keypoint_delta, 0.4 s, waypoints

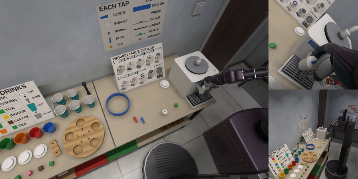R 499 787 515, 8 98 -15, -41 17 90, 42, tips 13 11 104, 20 67 105, 5 64 105, -9 34 54, -19 34 47. Base. Camera 988, 2 85 53, 100 -2 0

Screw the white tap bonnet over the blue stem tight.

R495498490539506551472500498t500500500i499501500m500504500r500500501l500500501 B500500500
